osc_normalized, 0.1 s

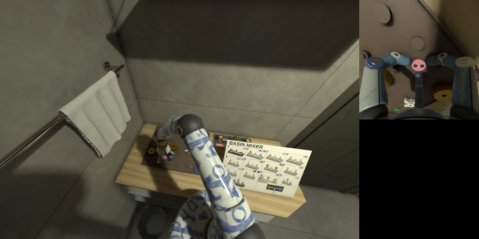R 437 348 8, -1 0 -100, -19 98 0, 40, tips 0 -28 133, 24 14 133, -24 14 133. Base. Camera 20 166 834, 70 13 -71, 18 -98 0

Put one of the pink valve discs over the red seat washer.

[0.000, 0.000, 0.000, 0.000, 0.000, 0.000, 0.44, 0.000, 0.000, 0.000, 0.000, 0.000, 0.000, 0.000, 0.000, 0.000, 0.000, 0.000, 0.000]
